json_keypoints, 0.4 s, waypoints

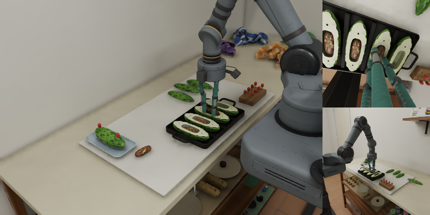R 431 -113 65, 0 -1 -100, 87 -49 0, 32. Base. Camera -132 727 671, 61 -61 -51, -73 -68 -6
{"arm": {"points": [431.0, -111.5, 184.9, 408.0, -99.8, 64.9, 453.8, -125.2, 65.0]}, "base": [0.0, 0.0, 0.000]}

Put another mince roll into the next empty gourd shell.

{"arm": {"points": [431.2, -111.7, 181.9, 408.6, -100.0, 61.8, 453.9, -125.2, 62.0]}, "base": [0.0, 0.1, 0.000]}
